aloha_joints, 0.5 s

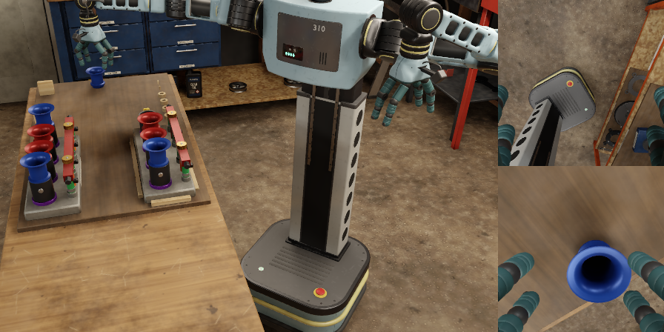R joints 112 105 -100 55 -100 96 -149, 204 -754 965, 0 2 -100, 16 -99 -2, 73, tips 19 -45 130, 19 45 131, -19 45 131, -19 -45 131. L joints 126 82 -95 117 -71 114 9, 355 351 1133, 0 0 -100, 87 -50 0, 112, tips 19 66 131, 19 -66 131, -19 -66 131, -19 66 131. Torso joints 695. Base. Camera 1500 612 1702, -73 -42 -54, -50 86 1
[2.200, 1.436, -1.665, 2.046, -1.233, 1.992, 0.158, 1.00, 0.019, 0.066, 0.131, 0.019, -0.066, 0.131, -0.019, -0.066, 0.131, -0.019, 0.066, 0.131, 1.961, 1.841, -1.754, 0.968, -1.749, 1.683, -2.598, 0.66, 0.019, -0.045, 0.130, 0.019, 0.045, 0.131, -0.019, 0.045, 0.131, -0.019, -0.045, 0.131, 0.695, 0.000, 0.000, 0.000]

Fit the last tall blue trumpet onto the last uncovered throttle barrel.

[2.200, 1.435, -1.665, 2.046, -1.233, 1.992, 0.158, 1.00, 0.019, 0.066, 0.131, 0.019, -0.066, 0.131, -0.019, -0.066, 0.131, -0.019, 0.066, 0.131, 1.944, 1.792, -1.763, 0.830, -1.746, 1.646, -2.663, 0.66, 0.019, -0.045, 0.130, 0.019, 0.045, 0.131, -0.019, 0.045, 0.131, -0.019, -0.045, 0.131, 0.695, 0.000, 0.000, 0.000]
